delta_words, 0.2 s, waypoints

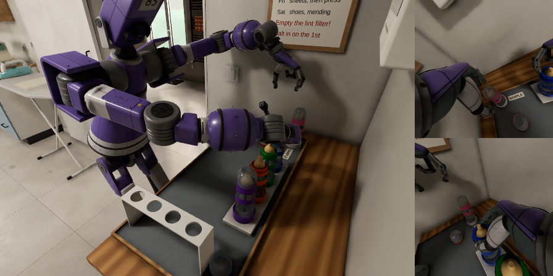R 248 422 680, -10 69 72, 99 1 13, 45, tips 15 16 124, 23 74 125, 6 79 125, -11 44 56. L 312 303 869, 1 100 0, -92 1 39, 65, tips 15 -7 124, 24 -87 125, 6 -87 125, -10 -40 66. Base. Camera 1477, -1 53 85, 100 2 0

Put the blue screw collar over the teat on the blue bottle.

R right 1 down 6 away 1 close 15t500518497i499493499m500489497r500500500 L right 0 open 1t500500500i500500500m500499500r500500499 B500500500
